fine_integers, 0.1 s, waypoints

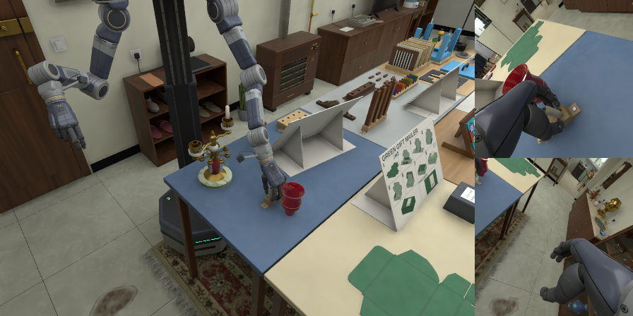R 435 -387 307, 1 1 -100, 93 38 1, 60, tips 15 9 124, 24 84 125, 6 84 125, -10 40 66, -21 39 59. L 576 274 46, 0 0 -100, -92 -38 0, 26, tips 15 -26 124, 24 -67 125, 7 -67 125, -9 -40 66, -21 -39 60. Base. Camera 1386 -26 917, -76 16 -63, 20 98 0
43500,-38743,30691,17478,26039,203,6023,1524,888,12411,2358,8381,12509,581,8442,12509,-983,4038,6597,-2140,3899,5940,57625,27368,4576,-26121,17435,102,2576,1514,-2597,12408,2385,-6694,12513,652,-6653,12459,-950,-4035,6591,-2125,-3930,5958,0,0,0

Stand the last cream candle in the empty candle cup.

43519,-38791,30665,17513,26070,163,6030,1465,860,12413,2314,8382,12511,567,8503,12507,-992,4057,6548,-2072,3906,5879,57669,27425,4585,-25999,17546,19,2436,1521,-2890,12410,2387,-6397,12512,609,-6398,12555,-956,-4093,6447,-2100,-3929,6034,15,-26,3
